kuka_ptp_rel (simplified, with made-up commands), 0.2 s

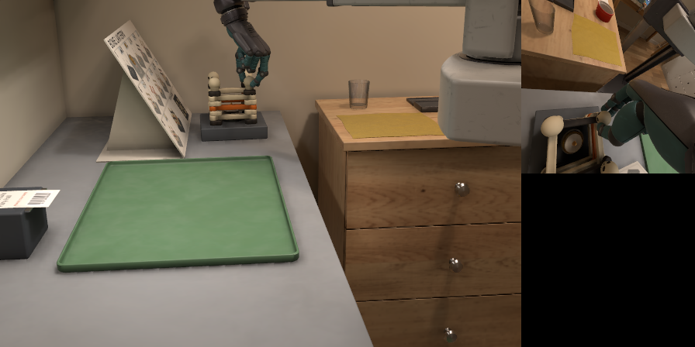R joints 23 88 239 -5 -111 166, 646 -288 140, 23 -4 -97, -96 17 -24, 20, tips 16 30 122, 24 65 123, 6 64 123, -8 29 64, -17 31 56. Torso joints 709. Base. Camera -7 1170 431, 38 -87 -31, -92 -39 -2

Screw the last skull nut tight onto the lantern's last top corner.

PTP_REL {A1 0.01, A2 -0.06, A3 -0.2, A4 -0.24, A5 0.12, A6 -0.49}
GRIP(6.6)
SET_thumb({thumb_x -3.5, thumb_y -11.0, thumb_z 4.2})
SET_index({index_x 1.1, index_y 8.2, index_z 2.0})
SET_middle({middle_x 0.0, middle_y 7.1, middle_z 2.0})
SET_ring({ring_x -0.7, ring_y -0.3, ring_z 1.7})
SET_little({little_x -1.6, little_y 0.0, little_z -1.0})
